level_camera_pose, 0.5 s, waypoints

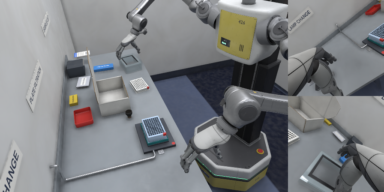R -160 679 1431, 1 100 0, -92 1 -38, 104, tips 8 -21 127, 25 125 127, 7 125 128, -12 126 123. L 136 637 505, 0 100 0, 97 1 24, 104, tips 9 11 133, 25 -111 135, 6 -113 135, -11 -114 131. Base. Camera 769, -5 58 81, 100 9 0
R460670608501600500408501462104t500500500i500500500m500500500r500500500 L534659376500600500597501524104t500500500i500500500m500500500r500500500 B500500500

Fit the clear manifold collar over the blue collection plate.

R460670607t500499500r500501500 Li500499500
